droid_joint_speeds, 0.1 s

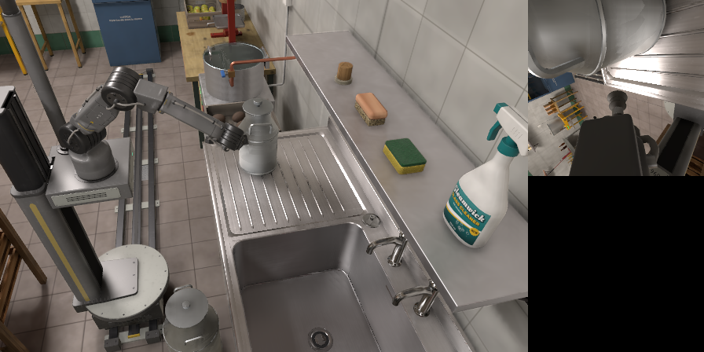R joints 39 40 22 87 36 61 -39, 603 -87 1097, 25 66 -71, 6 -74 -67, 40. Torso joints 578. Camera 429 -1205 1992, 17 71 -68, 98 -22 2

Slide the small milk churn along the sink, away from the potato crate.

[0.03, 0.40, -0.02, -0.22, 0.28, 0.03, 0.33, 0.00, 0.000]
